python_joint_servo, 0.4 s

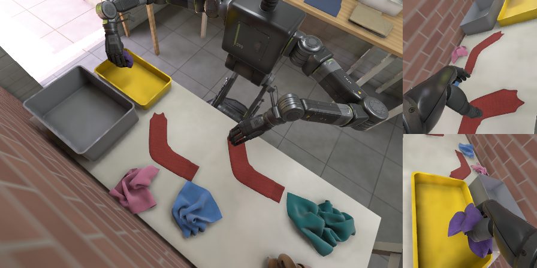R joints 25 80 -15 84 110 -72 -54, 428 -496 125, 0 0 -100, 68 74 0, 12, tips 15 32 125, 21 60 126, 4 59 126, -12 54 122, -28 56 109. L joints 88 69 -77 123 83 -62 17, 426 209 183, 0 0 -100, -77 64 0, 89, tips 15 5 124, 21 -99 125, 3 -99 125, -12 -99 122, -27 -99 105. Torso joints 265. Base. Camera 828 231 892, -38 -20 -90, -59 80 7
right.servo_j([0.433, 1.405, -0.259, 1.469, 1.917, -1.263, -0.941])
right.gripper.move(0.012)
right.move_thumb(0.015, 0.032, 0.125)
right.move_index(0.021, 0.060, 0.126)
right.move_middle(0.004, 0.059, 0.126)
right.move_ring(-0.012, 0.054, 0.122)
right.move_little(-0.028, 0.056, 0.109)
left.servo_j([1.543, 1.198, -1.341, 2.153, 1.450, -1.085, 0.289])
left.gripper.move(0.089)
left.move_thumb(0.015, 0.005, 0.124)
left.move_index(0.021, -0.099, 0.125)
left.move_middle(0.003, -0.099, 0.125)
left.move_ring(-0.012, -0.099, 0.122)
left.move_little(-0.027, -0.099, 0.105)
torso.move(0.265)
base.move(0.000, 0.000, 0.000)

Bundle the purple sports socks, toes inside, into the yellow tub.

right.servo_j([0.374, 1.338, -0.274, 1.335, 1.900, -1.217, -1.080])
right.gripper.move(0.000)
right.move_thumb(0.015, 0.036, 0.124)
right.move_index(0.021, 0.058, 0.125)
right.move_middle(0.004, 0.058, 0.125)
right.move_ring(-0.013, 0.053, 0.121)
right.move_little(-0.027, 0.055, 0.109)
left.move_middle(0.004, -0.099, 0.125)
left.move_little(-0.027, -0.100, 0.105)
